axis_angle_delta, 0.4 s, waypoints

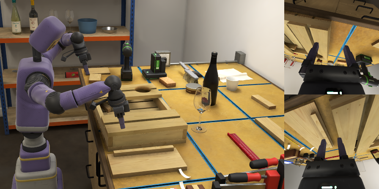R 370 -405 142, 23 5 -97, 13 99 8, 31. L 288 148 172, 24 -14 -96, 0 99 -14, 68. Camera 113 -1642 803, 24 89 -39, 97 -24 4

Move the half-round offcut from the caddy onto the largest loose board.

right position: 0.5 10.2 0.3; rotation: 0.46 0.64 -0.62 27.7; gripper: 4.3
left position: 0.0 0.0 0.0; rotation: -0.99 0.00 -0.17 0.1
